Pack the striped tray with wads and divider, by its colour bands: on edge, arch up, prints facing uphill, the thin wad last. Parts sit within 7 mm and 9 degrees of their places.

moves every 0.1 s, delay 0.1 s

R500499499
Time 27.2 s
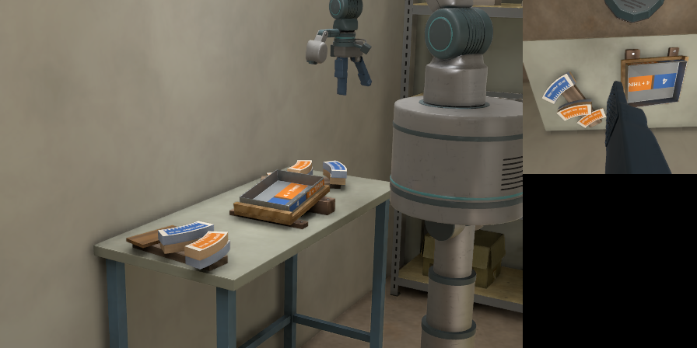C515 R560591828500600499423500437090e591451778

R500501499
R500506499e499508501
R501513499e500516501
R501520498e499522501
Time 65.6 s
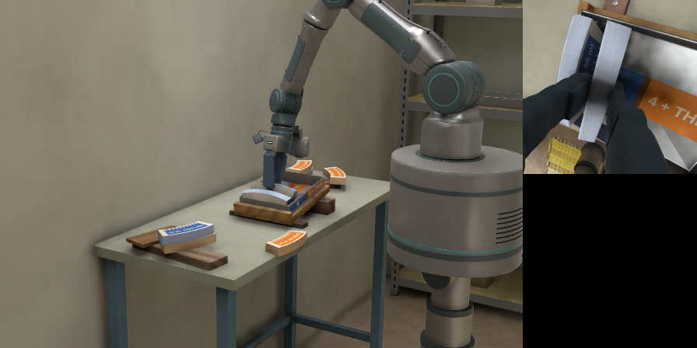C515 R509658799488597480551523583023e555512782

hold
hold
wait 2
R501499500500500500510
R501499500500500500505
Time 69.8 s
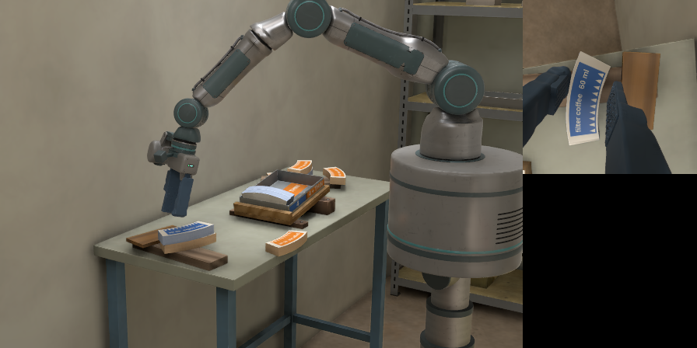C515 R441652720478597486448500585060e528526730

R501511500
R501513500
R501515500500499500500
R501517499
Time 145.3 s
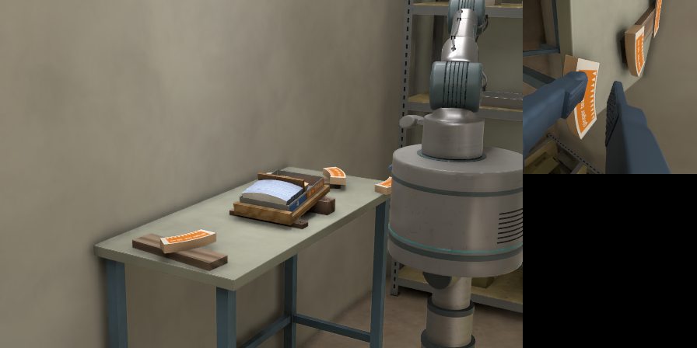C515 R607661869427548549468413538028e647532821

R517509513514493502500
R506503505
R501500501501500500500
hold
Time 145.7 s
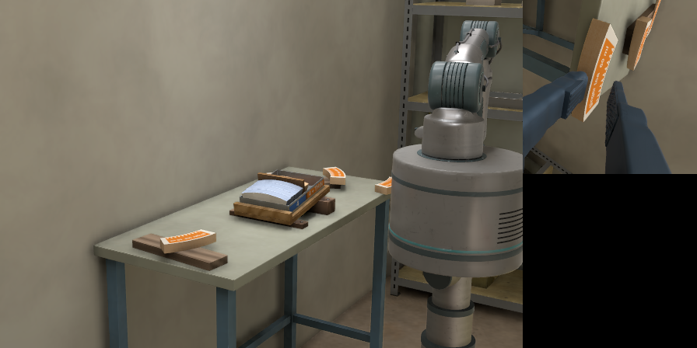C515 R614665874421537549468407520028e658548823

hold
R499499500500500500531
R497500500
R494501502500501500500
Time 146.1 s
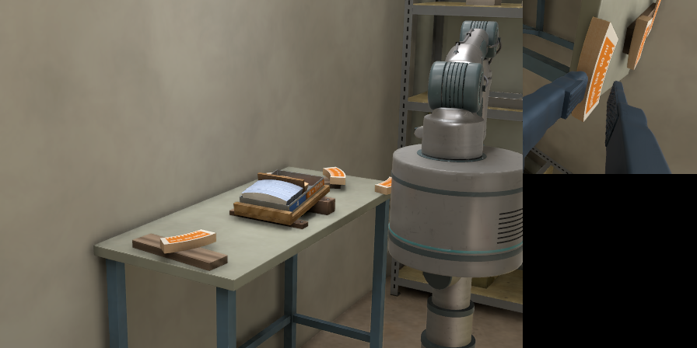C515 R614665875421537549468407520028e658548823

R492502503
R492503504
R492503505500501500500
R490503505
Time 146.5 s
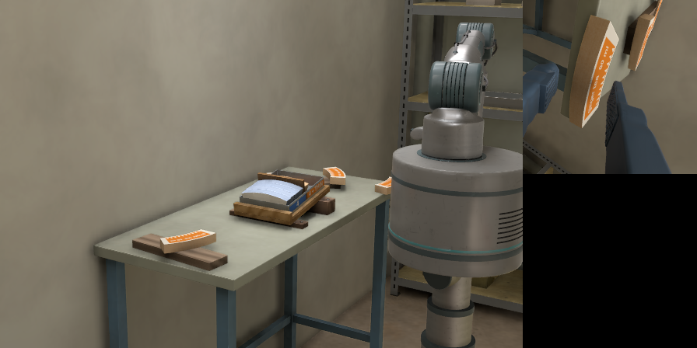C515 R611667877421537549469407520059e655549824

R489504505
R491503505
R493502503
hold
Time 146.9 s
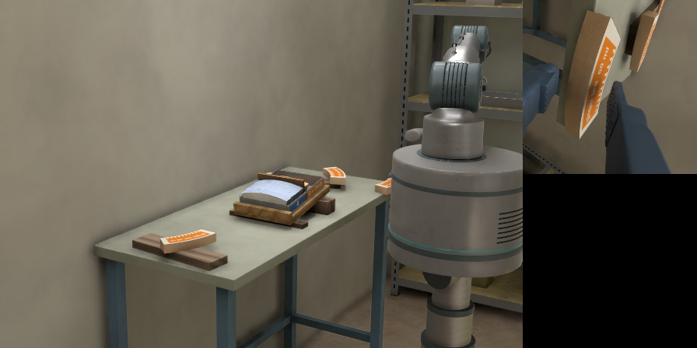C515 R606669879422537550469407521059e651551826

hold
hold
R500498499
hold
R499498499
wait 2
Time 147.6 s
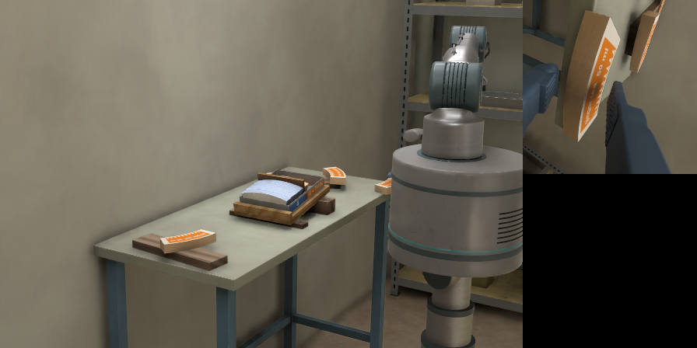C515 R606669879422537550469407521059e651552826

hold
R500498499500500500460
R500498499500500500460
R500498499501500500460
hold
R500499498500500500460
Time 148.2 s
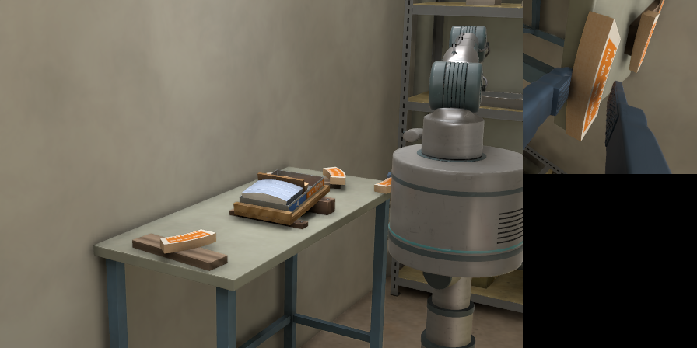C515 R606669879422537550469407520031e651552826

R500499498500500500476
hold
hold
R498495498499501499500
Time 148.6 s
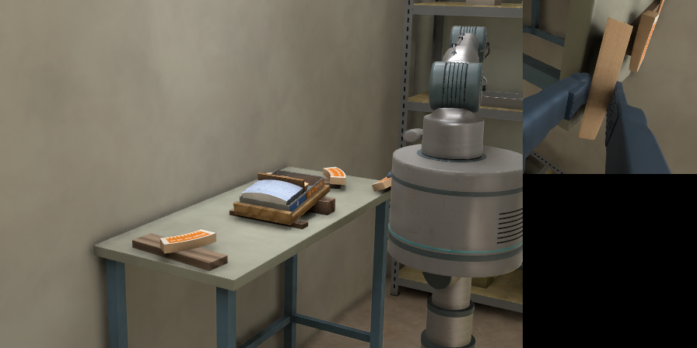C515 R606669879422537550469407520023e651552826

R496488496497502499500
R488477492492505498500
R478467485486510497500
R465462478479517494500
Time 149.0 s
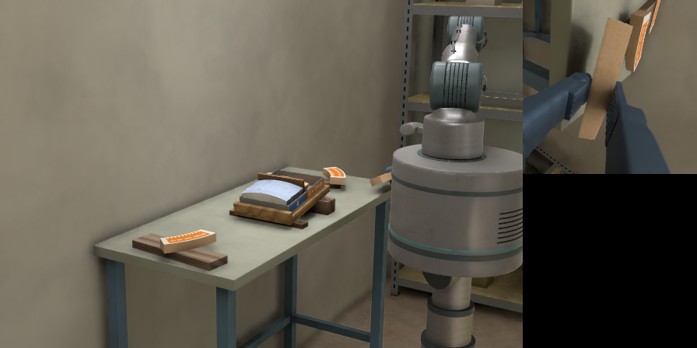C515 R603663877426543551468410530023e648544826

R455463470473523492500
R449467464470529489500
R447471461469533487500
R447474459470535488500
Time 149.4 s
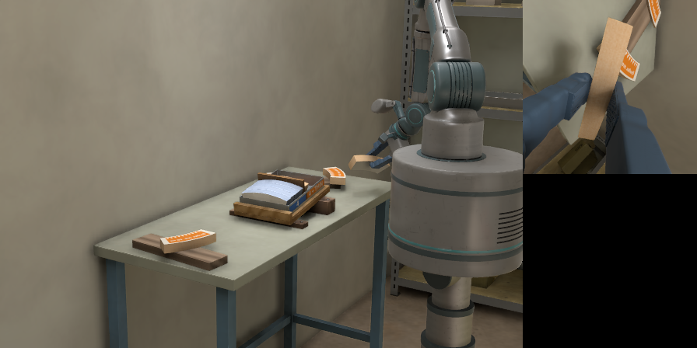C515 R584649865453572551477434572023e621512815

R447476459471535489500
R445479458472525487500
R443482457474507482500
R443485458476503485500
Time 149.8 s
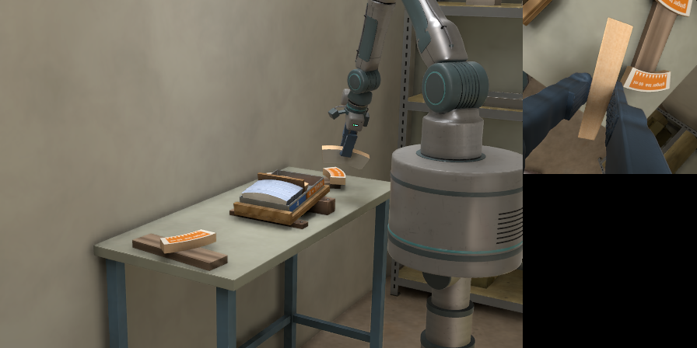C515 R562639847487595528503472596023e592493792

R441488457477515495500
R440491459478527503500
R441494460478532507500
R448497466480529507500
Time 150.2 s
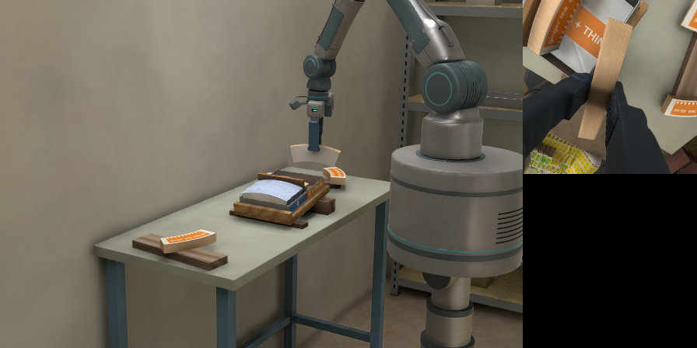C515 R537635829497600497527504596023e578494785

R461499476484521505500
R477500487490512503500
R491500496495505502500
hold
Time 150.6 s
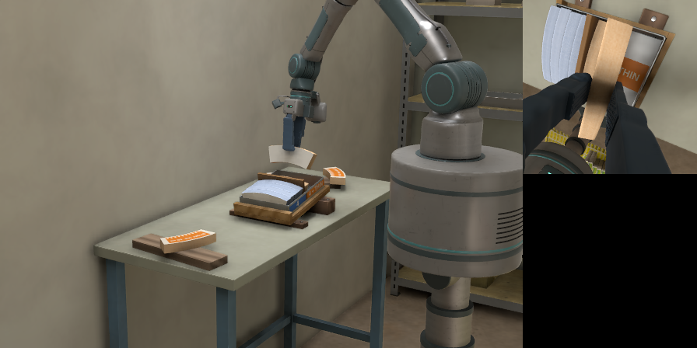C515 R523635819488597479551524583023e572499785

hold
hold
hold
R501500500
R502501500
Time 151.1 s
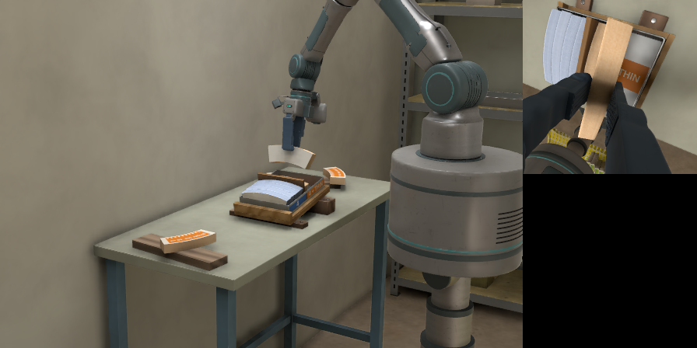C515 R523635820488597479551525583023e572499786

hold
R502499500
hold
R501499500
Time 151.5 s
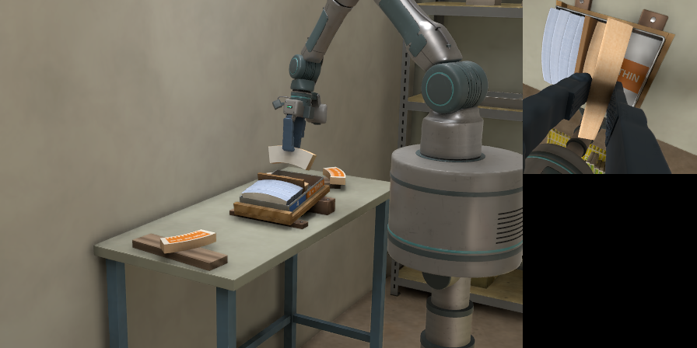C515 R523635820488597479551524583023e572499787

hold
R501500500501500499500
R501501500501500497500
R500509500501499496500
R499518499501499495500
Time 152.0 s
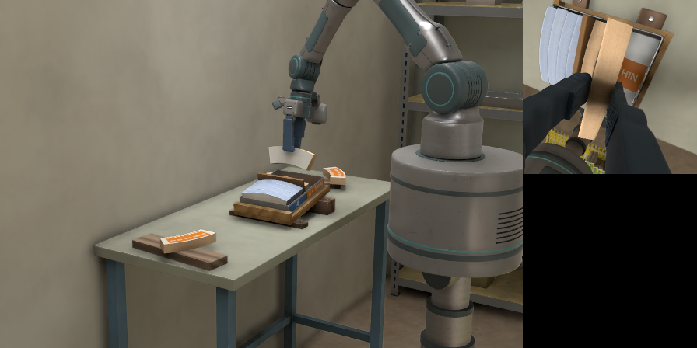C515 R524636820489597480551523583023e572500787

R499526500
R501530500
R502527501
R501522501
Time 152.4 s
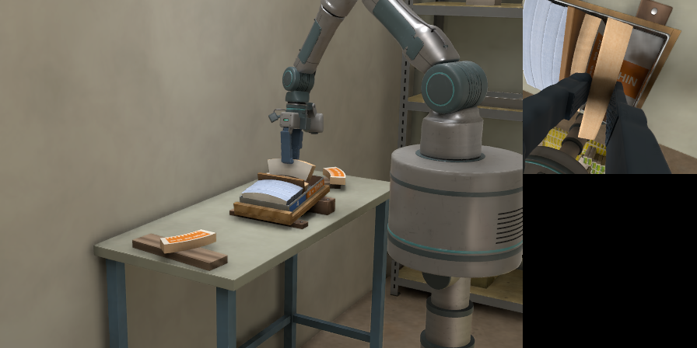C515 R523646820494598480551520583023e567507790

R501514500
R501508499
R501503499
hold
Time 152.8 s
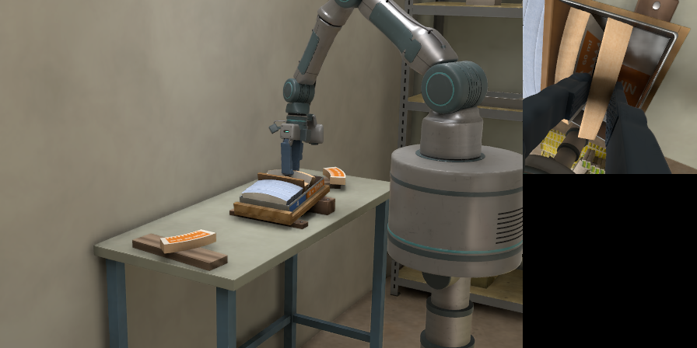C515 R523654821494598480551520583023e564512793

hold
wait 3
R500497499
R500497498
hold
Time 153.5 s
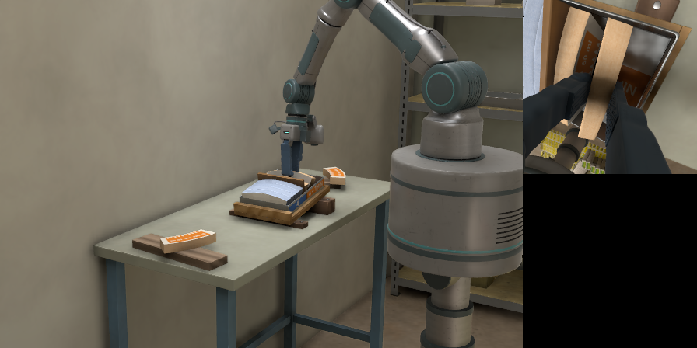C515 R523654821494598480551520583023e564512793

R501499499
hold
R501499500500500500510
R501499499500500500505
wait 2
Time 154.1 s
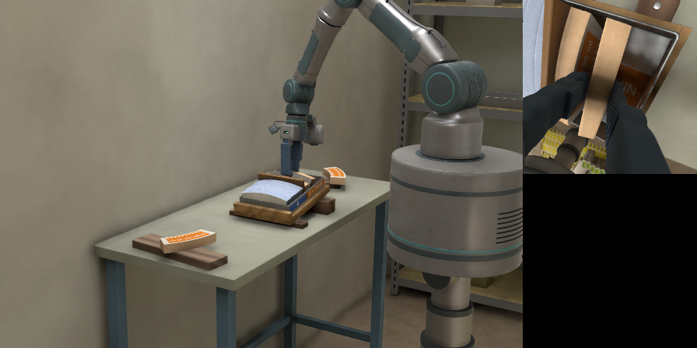C515 R523654821494598480551520583033e564512793

hold
hold
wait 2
R501498500
R500493499
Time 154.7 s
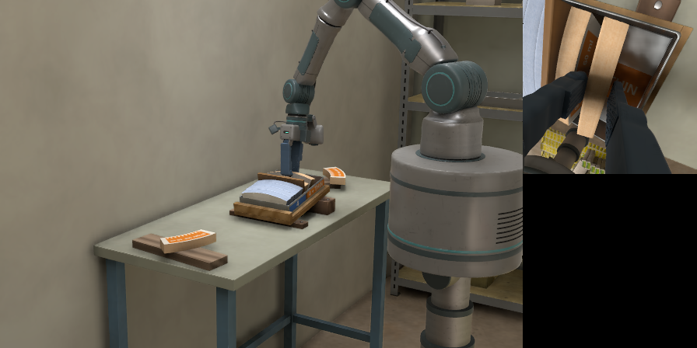C515 R523654820494598480551520583028e564512793

R500487498
R498482495
R497478493
R499483497501496501500
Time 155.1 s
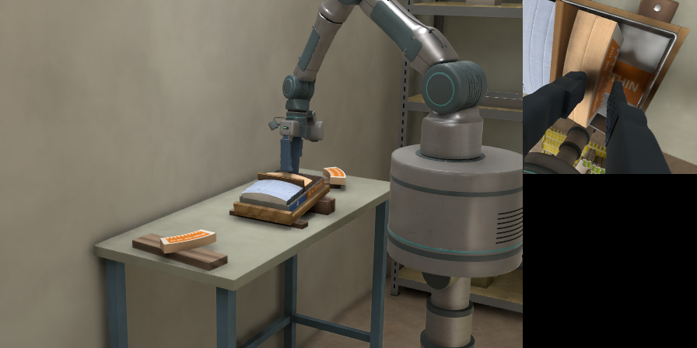C515 R523650820494598480552520583028e565509791

R503490505502492501500
R510494518505483502500
R515492529507474504500
R520495539509465504500
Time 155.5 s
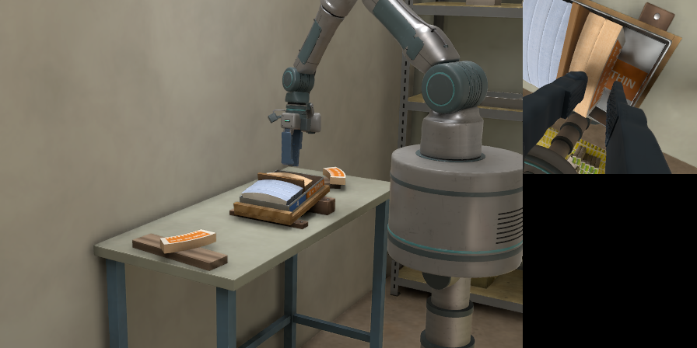C515 R524645822495598483540517590028e567505789

R524503547511457503500
R526509552513453502500
R526510553513452501500
R526510553513451499500
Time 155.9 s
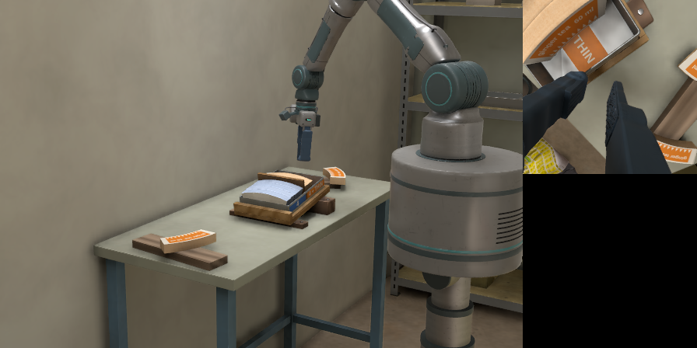C515 R533646841496600495481504598028e573507795

R526510553513451497500
R526511553512452496500
R526510553512452494500
R526510552513452492500
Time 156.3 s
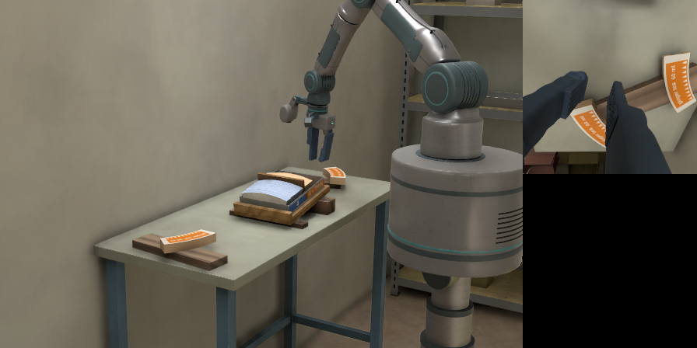C515 R543651864496600509421492561028e578513804

R525509550512454491500
R520507541510463492500
R514505528507475494500
R507502514505487496500
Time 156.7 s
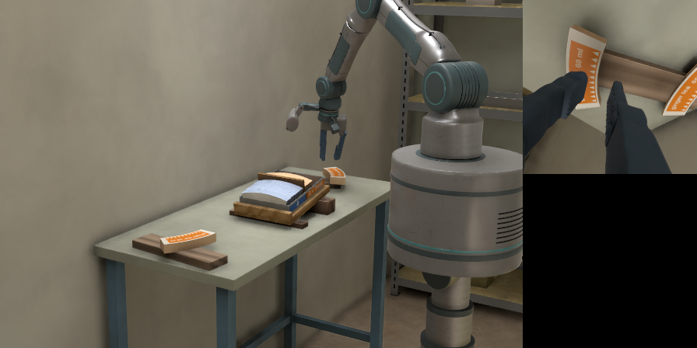C515 R553655885497597522400497500028e583521812

hold
hold
R500498498500500500500
hold
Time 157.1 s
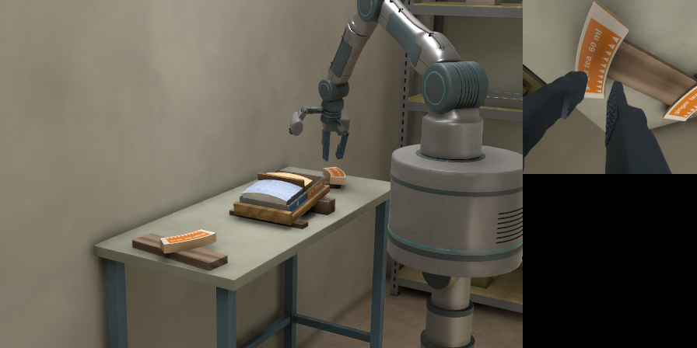C515 R555656889497597526401500488028e584522813

R500499499500500500538
R500501499
R500504499
R500507498
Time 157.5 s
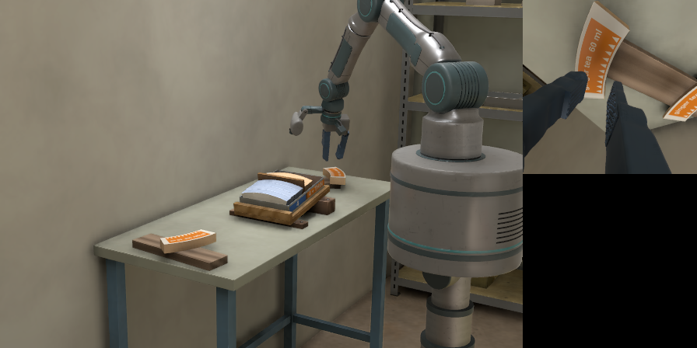C515 R555656889497597525401500488031e584522813

R500509498
R500510498
R500511498500501501500
R500513498
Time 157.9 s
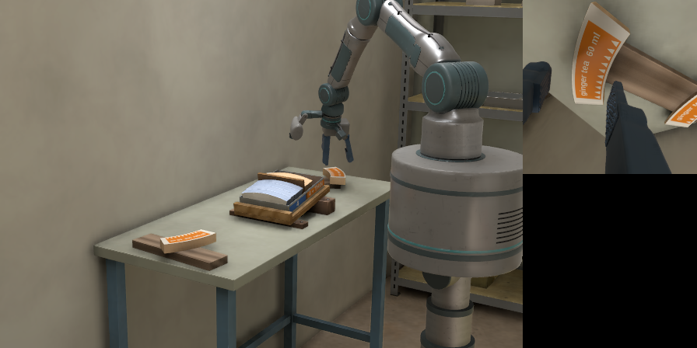C515 R555660888497597525401500488066e583525814

R500515499
R500517499
R501517499
R502511499
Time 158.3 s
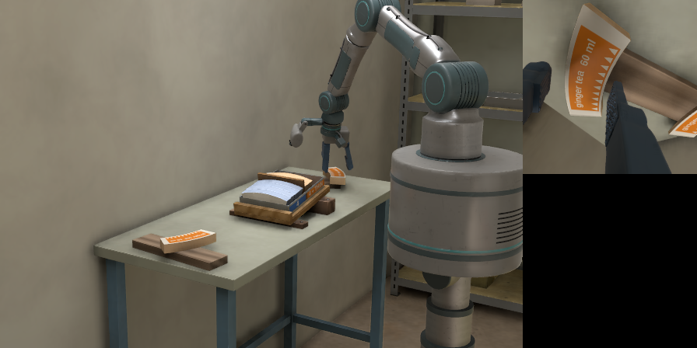C515 R555667888497597525401499489066e582530817

R502505499
hold
hold
hold
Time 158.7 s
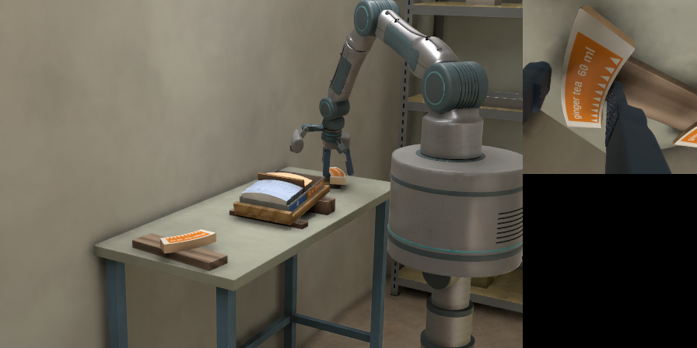C515 R556671888497597525401499489066e582533818

hold
hold
R499498498
hold
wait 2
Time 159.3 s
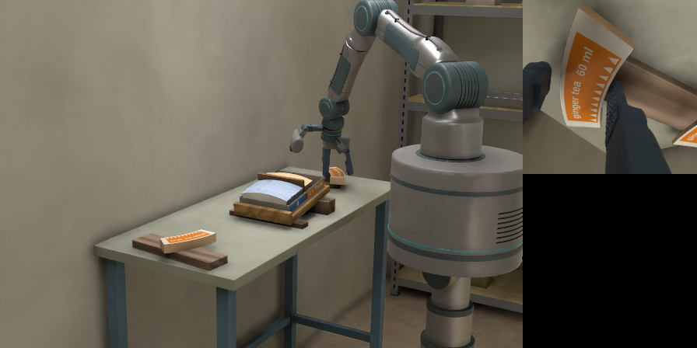C515 R555671888497597525401499489066e582533818

R500499499501500500460
R500499499501500500460
R500498498500500500460
R500498498500500500490
R501497499500501500490
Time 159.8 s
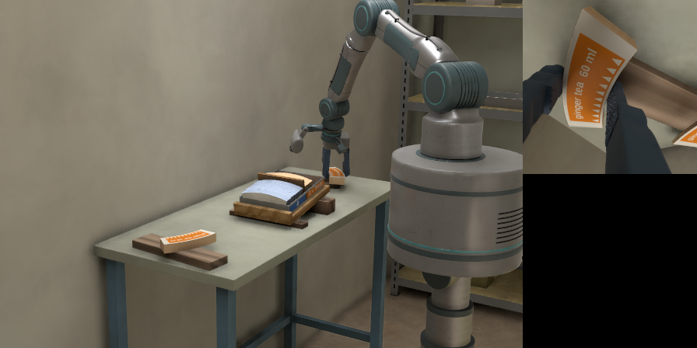C515 R556671888497597526401500489053e582532817

R503494498500501499490
R509489497500503499500
R519485494500508499500
R531486491499513499500
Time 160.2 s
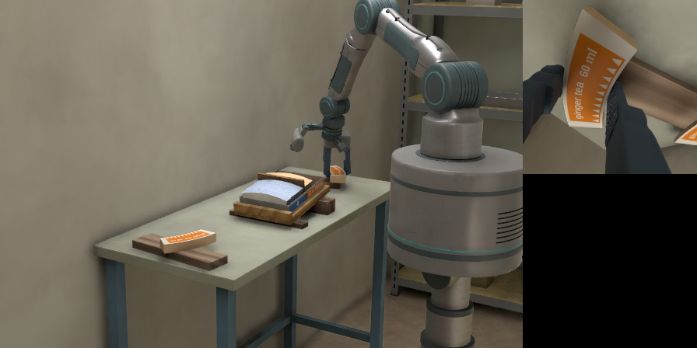C515 R557669888498597526400500491053e583531817

R543492488499518499500
R553499486499522499500
R559504485500525499500
R558508486501525499500
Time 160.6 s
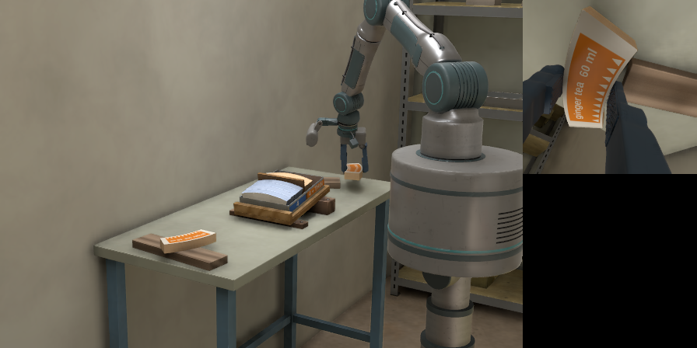C515 R574666884505597524401501516053e590524817

R550513487501523500500
R539517489501519500500
R526517492501513500500
R515514495501507500500
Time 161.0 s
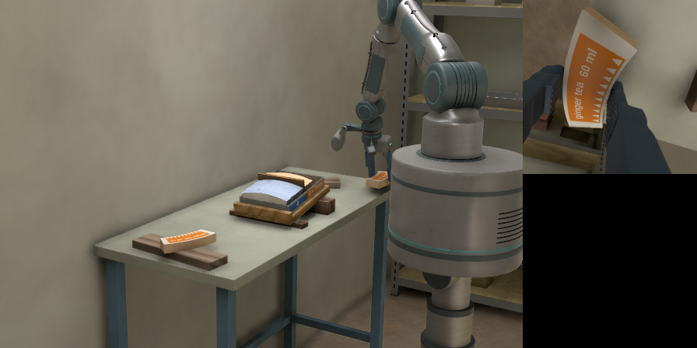C515 R596672879512597522412500547053e599525820

R507509497500503500500
R502504498
hold
R499500498
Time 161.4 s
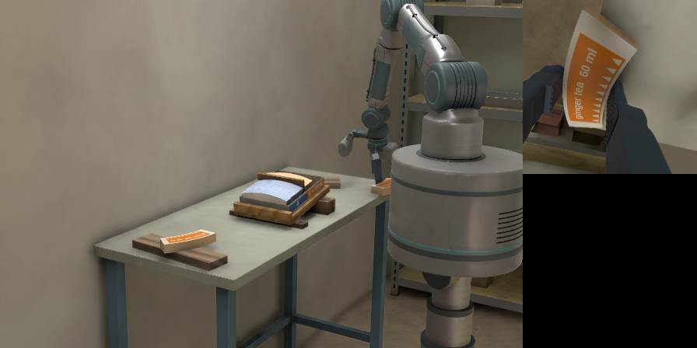C515 R600676878514597522415500553053e600528821

hold
hold
R500500498500500501510
R500500498500500501507
hold
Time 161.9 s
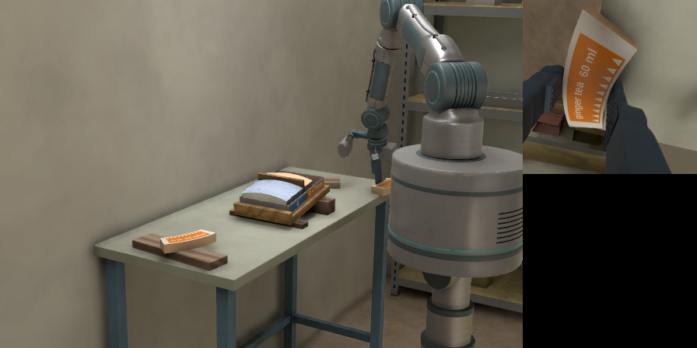C515 R599676878514597522415500553056e600528821

hold
R500498498501500501500
R498494497502500504500
R496490497504499509500
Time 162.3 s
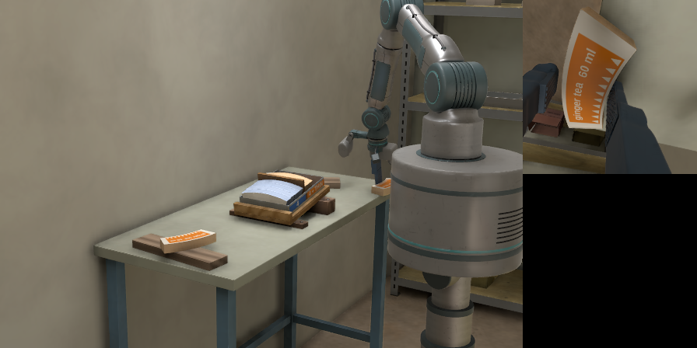C515 R599676878513597522415499553060e601528822

R497485497508499517500
R501485495511499524500
R506489492514498530500
R509494491516498534500
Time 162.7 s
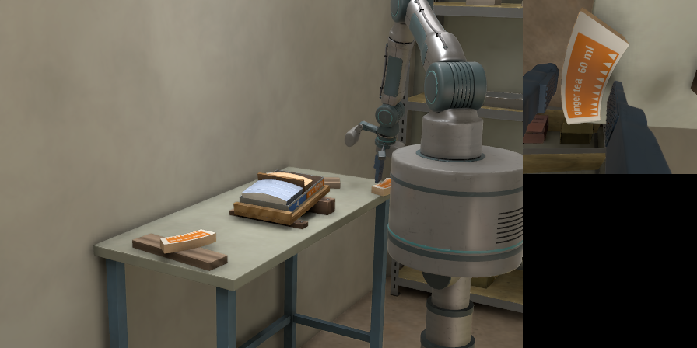C515 R598671878491594532418475551060e609522820

R509496493517498535500
R507497495518498534500
R504498498518497533500
R502498499517497530500
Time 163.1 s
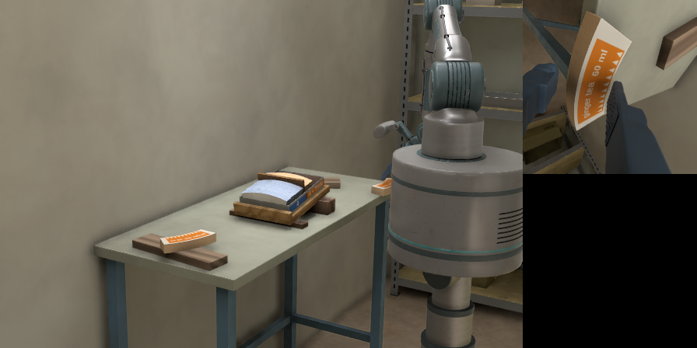C515 R602670875449569551440429537060e633531824

R502498498513498522500
R501498498508499514500
hold
R500499499501500502500
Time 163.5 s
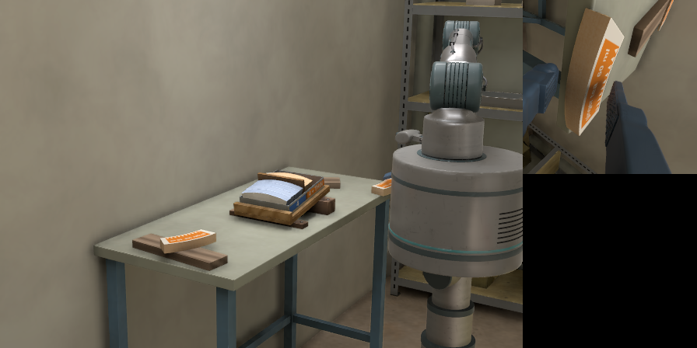C515 R603669876430539560467408521060e646549827

R500499499
hold
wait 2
R500499499
hold
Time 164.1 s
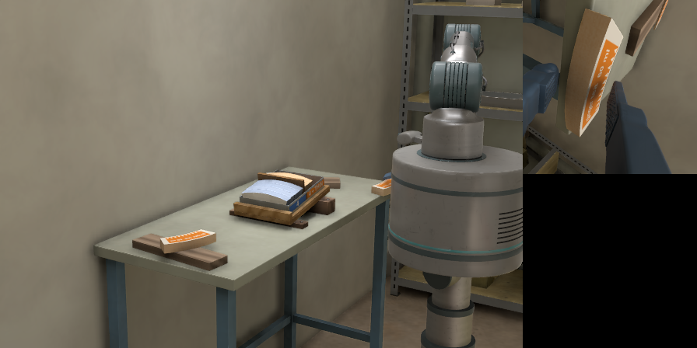C515 R603669876429537560468407520060e647550827

hold
R499499499500500500460
R499499499500500500460
R500499499500500500460
R500498499501500500460
R500498499501500500466
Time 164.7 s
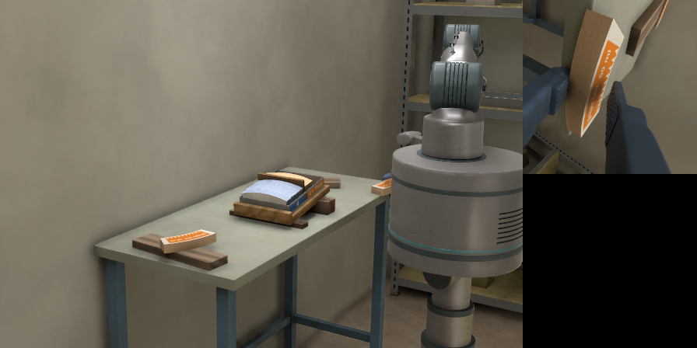C515 R603670876429537560468407520034e646551827

R500498498500500500500
hold
R498494498499501500500
R495488497497502499500
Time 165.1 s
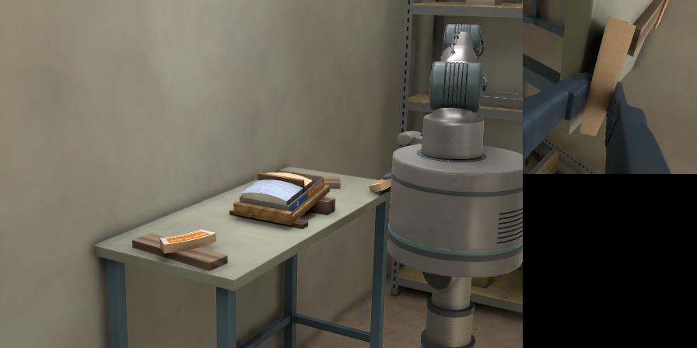C515 R603670876429537560468407520023e647550827

R487479492490504497500
R479471486483508496500
R467469479475514493500
R458471473470520491500
